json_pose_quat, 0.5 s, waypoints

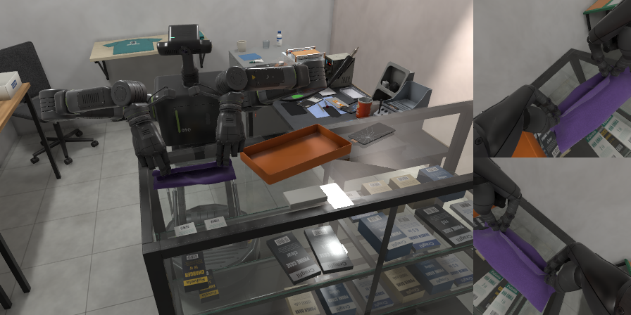R 552 -93 45, -2 10 -99, 96 29 1, 0, tips 16 37 125, 24 51 126, 8 50 125, -10 43 56, -22 42 51. L 542 69 46, 0 -10 -99, -99 11 -1, 0, tips 16 -39 125, 25 -50 125, 6 -48 125, -10 -43 56, -22 -41 51. Base. Camera 1370 20 586, -84 9 -54, 13 99 -5
{"right": {"position": [0.552, -0.093, 0.045], "rotation": [0.039, -0.594, -0.802, -0.034], "gripper": 0.000, "thumb": [0.016, 0.037, 0.125], "index": [0.024, 0.051, 0.126], "middle": [0.008, 0.050, 0.125], "ring": [-0.010, 0.043, 0.056], "little": [-0.022, 0.042, 0.051]}, "left": {"position": [0.542, 0.069, 0.046], "rotation": [0.034, 0.667, -0.743, 0.038], "gripper": 0.000, "thumb": [0.016, -0.039, 0.125], "index": [0.025, -0.050, 0.125], "middle": [0.006, -0.048, 0.125], "ring": [-0.010, -0.043, 0.056], "little": [-0.022, -0.041, 0.051]}, "base": [0.000, 0.000, 0.000]}

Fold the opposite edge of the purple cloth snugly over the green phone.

{"right": {"position": [0.556, -0.094, 0.035], "rotation": [0.037, -0.595, -0.802, -0.036], "thumb": [0.017, 0.057, 0.117], "index": [0.021, 0.040, 0.121], "middle": [0.006, 0.043, 0.121], "ring": [-0.010, 0.042, 0.056], "little": [-0.021, 0.042, 0.051]}, "left": {"position": [0.547, 0.070, 0.035], "rotation": [0.033, 0.667, -0.743, 0.039], "thumb": [0.017, -0.058, 0.118], "index": [0.021, -0.041, 0.122], "middle": [0.006, -0.043, 0.121], "little": [-0.021, -0.041, 0.051]}}
